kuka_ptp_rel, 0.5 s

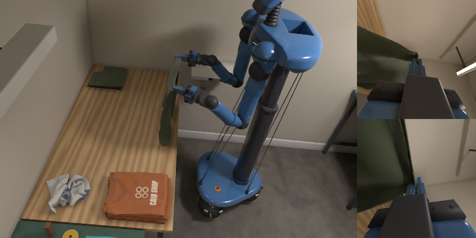R joints -25 -7 144 -33 -51 -68, 517 -117 479, 100 0 0, 0 0 100, 7. L joints 25 -3 140 59 -64 54, 519 231 478, 90 -43 0, 0 0 100, 3. Torso joints 776. Base. Camera 553 1621 1479, -4 -75 -66, -99 -3 10

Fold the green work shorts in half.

R: PTP_REL {A1 -6.37, A2 -4.08, A3 -1.19, A4 -11.91, A5 3.34, A6 9.85}
R: GRIP(5.1)
L: PTP_REL {A1 5.79, A2 -3.47, A3 -0.92, A4 8.53, A5 -0.34, A6 -8.17}
L: GRIP(4.6)
